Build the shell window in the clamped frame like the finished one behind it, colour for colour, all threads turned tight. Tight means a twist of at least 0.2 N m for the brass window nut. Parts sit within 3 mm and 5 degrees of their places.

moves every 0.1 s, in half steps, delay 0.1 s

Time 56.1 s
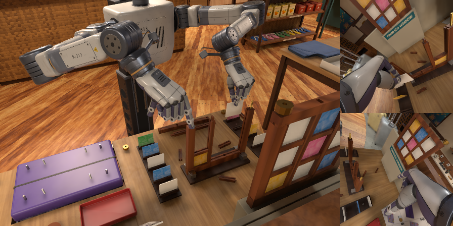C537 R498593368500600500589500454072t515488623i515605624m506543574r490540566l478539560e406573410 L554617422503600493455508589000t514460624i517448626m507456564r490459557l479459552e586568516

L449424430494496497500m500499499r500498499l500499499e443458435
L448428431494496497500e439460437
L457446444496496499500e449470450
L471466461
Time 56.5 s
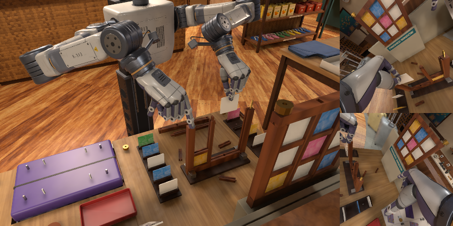C537 R499593368500600500589500454072t515488623i515605624m506543574r490540566l478539560e406573410 L545602409505599490453511587000t514460624i517448626m507455563r490457556l478458551e575561505

L482480476499498499500
L488486481
L492490489497498500500
L494496494
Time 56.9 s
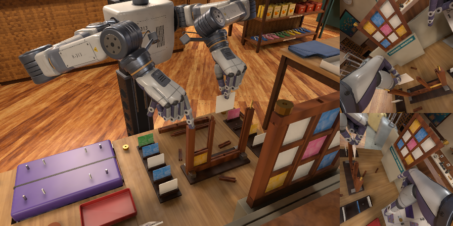C537 R499593368500600500589500454072t515488623i515605624m506543574r490540566l478539560e406573410 L541598404506599490451512587000t514460624i517448626m507455563r490457556l478458551e571559501

hold
hold
hold
hold
L501502499500496503500
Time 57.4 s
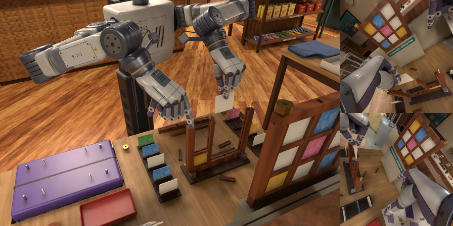C537 R499593368500600500589500454072t515488623i515605624m506543574r490540566l478539560e406573410 L541598404506599489451513586000t514460624i517448626m507455563r490457556l478458551e571560501

L501504499501492507500
L501512499
L500520500
L500524500
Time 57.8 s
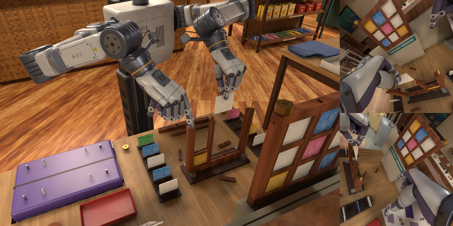C537 R498593368500600500589500454072t515488623i515605624m506543574r490540566l478539560e406573410 L541600403503599489448511585000t514460624i517448626m507455563r490457556l478458551e571561500

L500524500t503489496
L500524500
L500532500
L500560500e506522500
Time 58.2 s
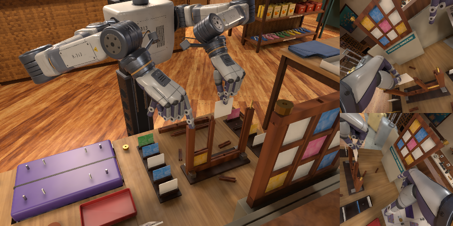C537 R498593368500600500589500454072t515488623i515605624m506543574r490540566l478539560e406573410 L541604403503599489448511584000t515460624i517448626m507455563r490457556l478458551e572564500

L499590499
L500612500
L499618499
L500618500e500560492
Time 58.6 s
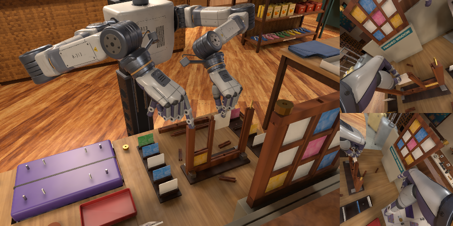C537 R498593368500600500589500454072t515488623i515605624m506543574r490540566l478539560e406573410 L540622403503599489448511585000t515460624i517448626m507455563r490457556l478458551e573573499

Re500500500 L500618500e499558493
Re500502500 L500616500e494558494
L500610500e493562496
L499584499e492546494
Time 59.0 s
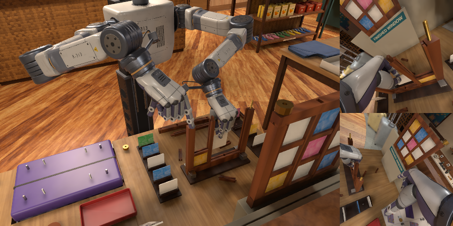C537 R498593368500600500589500454072t515488623i515605624m506543574r490540566l478539560e406573410 L540645403503599489448511585000t515460624i517448626m507455563r490457556l478458551e572585498

L497552500
L497522500
hold
hold
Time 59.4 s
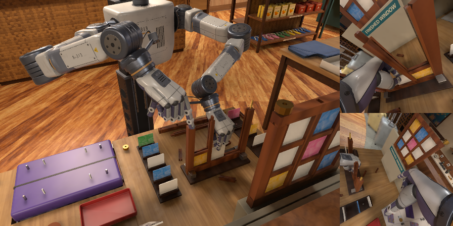C537 R498593368500600500589500454072t515488623i515605624m506543574r490540566l478539560e406573410 L540654403503599489448511585000t515460624i517448626m507455563r490457556l478458551e571588497

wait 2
L500500500t502494498i501506498
Lt500501500i500501500
Lt500502500i500498500
Lt500504500i499496500
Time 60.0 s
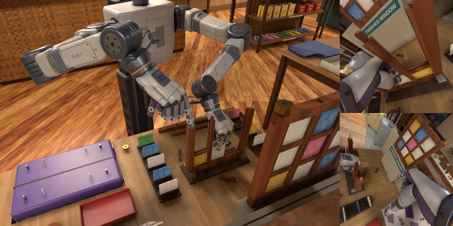C537 R498593368500600500589500454072t515488623i515605624m506543574r490540566l478539560e406573410 L540654403503599489448511585000t515462624i516447626m507455563r490457556l478458551e571588497

Lt500506500i498489500m500501503r500501502l500501501
Lt501506500i499492499m500503504r500503503l500502505
Lt500502500i499495500m500500505r500502506l500501504
Lm500502505r500501504l501502504
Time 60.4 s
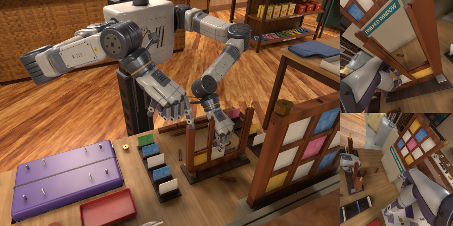C537 R498593368500600500589500454072t515488623i515605624m506543574r490540566l478539560e406573410 L540654403503599489448511585005t515468624i515439625m507457566r490460559l478460554e571588497

R496524507500508500500t500511501i500483501 L500488500i500501500m499500507l501501504
R490566518500522500500 L500468500r500499504l501501504
R484606529500534500500t500513501i500485501 L508456520m500499504
R481620535500538500500t500512500i500487500e452530513 L520462556503498500500r500500502
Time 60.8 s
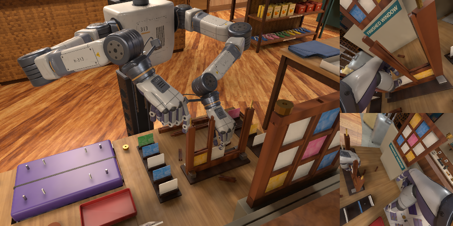C537 R497603371500600500583500444052t515499624i515589625m506543574r490540566l478539560e402577411 L540649404503599489448511585003t515466624i516440625m506457573r490459564l479461559e572586498

R482622536500538500500t500513500i500487500 L538476588504496501500r500500502l500500501e562470562
R484618538500538500500t500513500i500488500 L549486603506496503500r500501501
R484616535500538500500t500512500i500488500 L556492601506496503500
R482618534500540500500t500511500i500489500 L559494599506496503500r500501501
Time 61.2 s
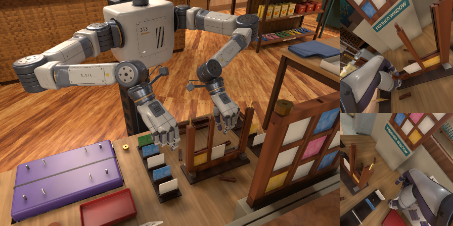C537 R493627378500600500566500424030t515514624i515574625m506543574r490540566l478539560e395583413 L549645422502600492445508583004t515466624i516440625m507456574r490460566l479461559e584582512

R481620532500540500500t500509500i500488500 L563492595506494500500e553482587
R482620534500540500500t500509500i500495500 L566490595506496500500e548480593
R485604531500534500500t500510500i500495500 L569490595507496502500e545480601
R490578524500524500500t500502500 L569496595506496503500e539492607
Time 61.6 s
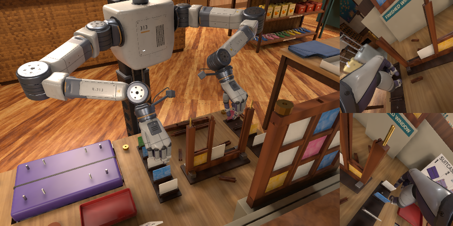C537 R490650384500600500544500410014t515525625i516565626m506543574r490540566l478539560e396591413 L561644441502600495443505582004t515466624i516440625m507456574r490460566l479461559e594579530

R494540511500514500500t500507498i501488497m500500499r500500498l501500498 L569492592506496503500e532490608
Rt500504500i500499500m500500501r500500499l501500499 L568494593507496502500e526494611
Rt501509498i501493498m500500499 L568492593507496502500e518492611
R500500500t501517495i502486495m500500497r500501498l500500498 L568492593504496501500e509494613
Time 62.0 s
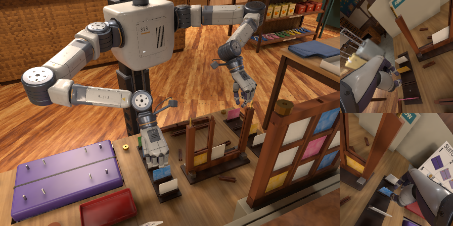C537 R489655386500600500538500408005t515531624i516559625m506543574r490540565l479539559e397593413 L574642459500600499441501580004t515466624i516440625m507456574r490460566l479461559e600577551

Rt500501500i500499500m500501500r500500501l500500501 L555492575504496501500
Rt500506499i500496499m500500499r500500499l500500499 L529496539
Rt499493503i498511503m500500502r500500502l500500501
L499500499
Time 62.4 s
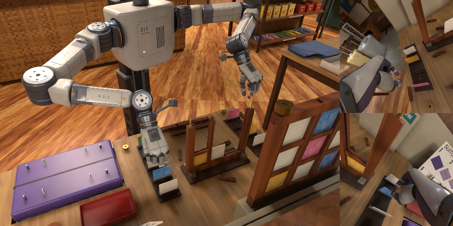C537 R489655386500600500539500408000t516538623i517553623m506544573r490540565l479539559e397593413 L581641469500600500439500579004t515466624i516440625m507456574r490460566l479461559e600577564

Rm500500502 L499500499
hold
hold
hold
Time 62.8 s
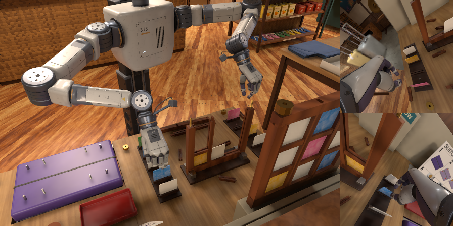C537 R489655386500600500539500408006t515532625i515561625m506544575r490540566l478539559e397593413 L581641469500600501439499579004t515466624i516440625m507456574r490460566l479461559e600577564

hold
hold
hold
R500518500503502500500
R499534499504502499500
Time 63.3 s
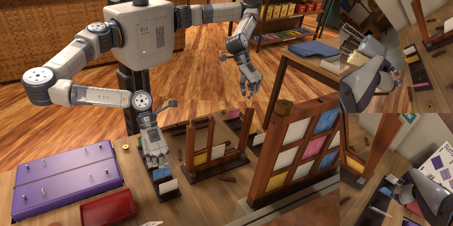C537 R489655386500600500539500408006t515532625i515561625m506544575r490540566l478539559e397593413 L581641469500600501439499579004t515466624i516440625m507456574r490460566l479461559e600577564

R499538499
R499528499t500507500i500496500
R500516500
Ri500495500
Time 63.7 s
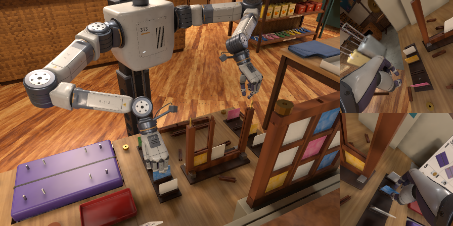C537 R489661386500600502538501407002t515534625i516560625m506544575r490540566l478539559e397596413 L581641469500600501439499579004t515466624i516440625m507456574r490460566l479461559e600577564

R501502501t500506500i500495500
Rt500505500i500495500
Ri501495500
Rt501504499i501497499
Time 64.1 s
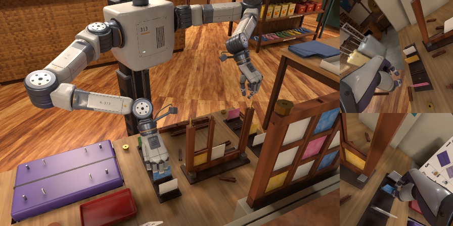C537 R489662386501600502538501407000t515541625i516555626m506544575r490540566l478539559e397596413 L581641469500600501439499579004t515466624i516440625m507456574r490460566l479461559e600577564

Rt501508497i501493497m500500498r500500498l501500499
R500488500t502512495i502489495m500500497r500500497l501500497
R500468500t501512495
R507442513i502488496m500500497r500500497e500476497
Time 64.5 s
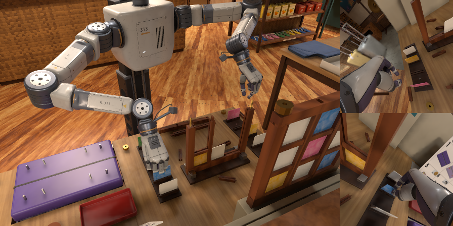C537 R489661386501600502538501407000t515542624i516554625m506544572r490540564l479539557e397595413 L581641469500600501439499579004t515466624i516440625m507456574r490460566l479461559e600577564

R518428541m500500497r500500497l501501498e513474493
R533420566m500500497l501501498e527472488
R540424579m500500497r500500497l500501498
R548428576497502500500
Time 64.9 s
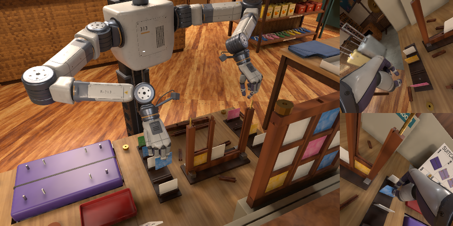C537 R493647394501600501538501407000t515542624i516554626m506544569r490540561l479540555e401590411 L581641469500600501439499579004t515466624i516440625m507456574r490460566l479461559e600577563

R557428570497504500500m500500497r500501497l500500498
R570430561496504499500
R580430545496504499500m500500497r500501497l500501498
R589434531496504499500e609468489
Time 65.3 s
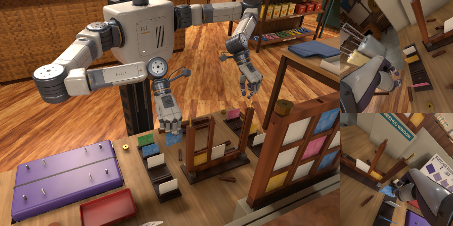C537 R504633407502600499536498407000t515542624i516554626m506544566r490541558l479540553e417587408 L581641469500600501439499579004t515466624i516440625m507456574r490460566l479461559e600577563

R594434520494504500500m500501497r500501498l500501499
R596434513494504500500
R595434506496504499500
R595436500496504499500r499501499l500501499
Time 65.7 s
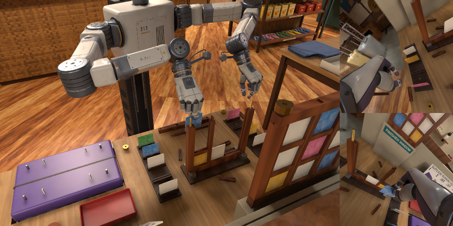C537 R523620411502600495533495406000t515542624i516554626m506545563r490542556l478541552e438580408 L581641469500600501439499579004t515466624i516440625m507456574r490460566l479461559e600577563

R599440496496504499500
R602446496494504497500e597462529
R605450496494506497500
R591458496494504497500
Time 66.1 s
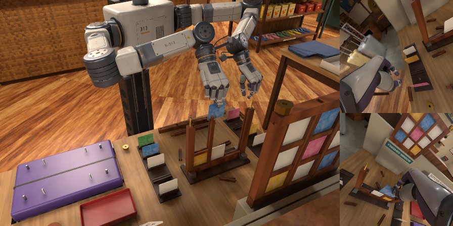C537 R542609411503600493530492405000t515542624i516554626m506545563r490543555l478542551e457574413 L581641469500600501439499579004t515466624i516440625m507456574r490460566l479461559e600577563

R568468498496502499500
R542480498496502499500
R528486498
R520492498
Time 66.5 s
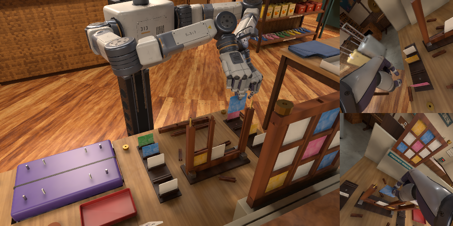C537 R554603410503599490528490405000t515542624i516554626m506545563r490543555l478542551e466571418 L581641469500600501439499579004t515466624i516440625m507456574r490460566l479461559e600577563

hold
hold
hold
hold
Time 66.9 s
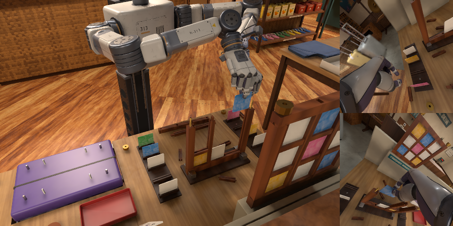C537 R557602410503599490528489405000t515542624i516554626m506545563r490543555l478542551e468571419 L581641469500600501439499579004t515466624i516440625m507456574r490460566l479461559e600577563

hold
R500502500501500499500
R499502501504500496500
R499506501
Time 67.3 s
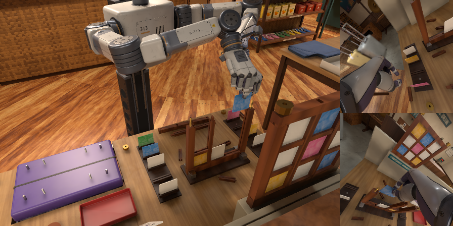C537 R556602410504599490528490405000t515542624i516554626m506545563r490543555l478542551e467571419 L581641469500600501439499579004t515466624i516440625m507456574r490460566l479461559e600577563

R500508500
R500516500
R500528500
R500560500
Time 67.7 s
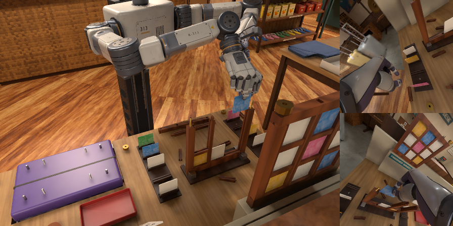C537 R556605410505600492528490404000t515542624i516554626m506545563r490543555l478542551e467573418 L581641469500600501439499579004t515466624i516440625m507456574r490460566l479461559e600577564

R500590500e494542494
R500612500t503511496r500501500e499550496
R501616499e499554499 Le500498500
R500616500e500556500
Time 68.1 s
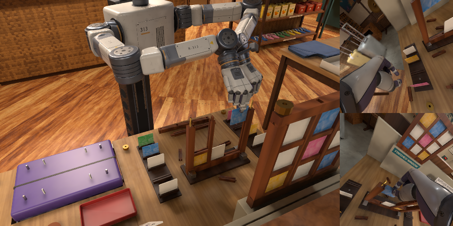C537 R556622410505600492528491404000t515542624i516554626m506545563r490543555l478542551e466582417 L581641469500600501439499579004t515466624i516440625m507456574r490460566l479461559e600577564

R499620501
R500618500
R500610500
R501582501
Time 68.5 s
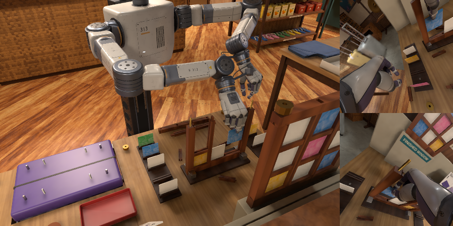C537 R556645410505600492528491404000t515542624i516553626m506545563r490543556l478542551e466594418 L581641469500600501439499579004t515466624i516440625m507456574r490460566l479461559e600577564

R501550501
R501522501
hold
R500500500
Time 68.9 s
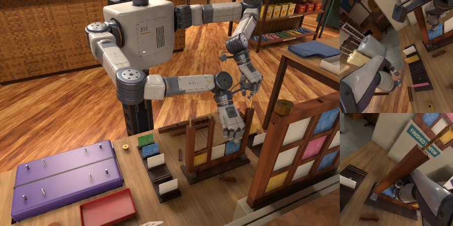C537 R557654410505600491528490404000t515542624i516553626m506545563r490543556l478542551e466598419 L581641469500600501439499579004t515466624i516440625m507456574r490460566l479461559e600577564

Re503492500
hold
hold
hold
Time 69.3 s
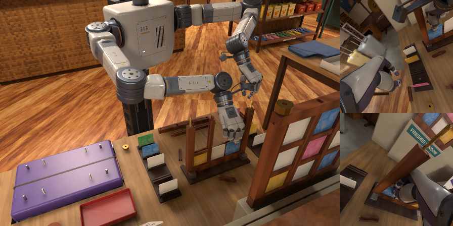C537 R557654410505600492528490404000t515542624i516553626m506545563r490543556l478542551e466597419 L581641469500600501439499579004t515466624i516440625m507456574r490460566l479461559e600577564

Rt501506498i501494498
Rt499500500i500499500
Rt500498500i500502500
Rt500496500i499504500
Rt500494499i499506499m500500502r500499502l500499501
Rt500494500i499506500m500500504r501496504l501497503
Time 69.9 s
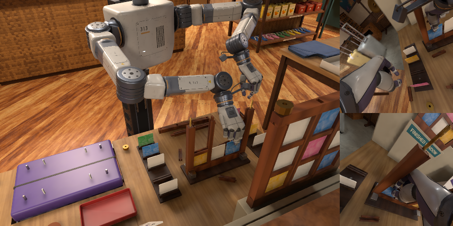C537 R557654410505600492528490404000t515539624i516556626m506545563r490543556l478542551e466597419 L581641469500600501439499579004t515466624i516440625m507456574r490460566l479461559e600577564

Rt500496500i499503500m500500505r500499505l501497504
Ri500501500m500499508r500499503l500499504
R500488500t500494500i499505500r500500506l500500503
R500468500
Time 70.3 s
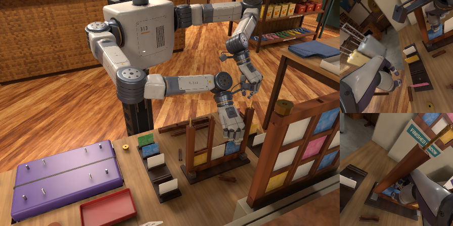C537 R557654410505600492528490404003t515534624i516560625m506544570r490541560l478540555e466597419 L581641469500600501439499579004t515466624i516440625m507456574r490460566l479461559e600577564

R491458505500492500500m500500502l501500502
R476466518501478501500m500500502r500500502
R458486529503466503500i500501500l500500502
R450502532503462503500l500500502
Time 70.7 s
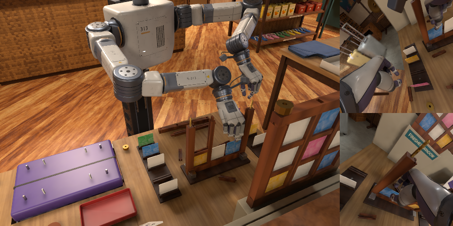C537 R554648413505600492536491407011t514528624i515565626m506544574r490540565l479540557e460594415 L581641469500600501439499579004t515466624i516440625m507456574r490460566l479461559e600577564

R447512532503460503500e430496473
R448520530503460503500e431500477
R449524527504460501500e428502480
R449530522503462503500l501499501e428506483
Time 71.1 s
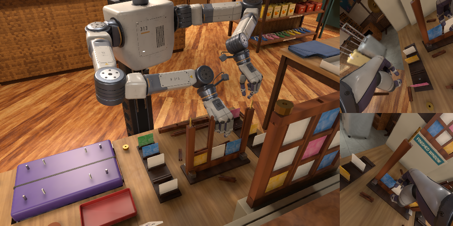C537 R544650419505600495560493420011t515528624i515565626m506544574r490540566l478540559e447594411 L581641469500600501439499579004t515466624i516440625m507456574r490460566l479461559e600577564

R446532513503460503500e425502486
R445530506503460503500
R442528500503460503500
R443526496501462501500
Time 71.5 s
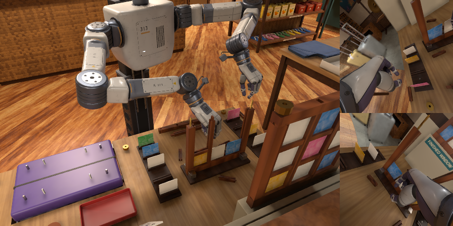C537 R533656421504600498579495439011t515528624i515565626m506544574r490540566l479539560e432594408 L581641469500600501439499579004t515466624i516440625m507456574r490460566l479461559e600577564

R442526492501462501500
R442524489501460504500
R442524489501460504500
R444524488501460504500e442480503
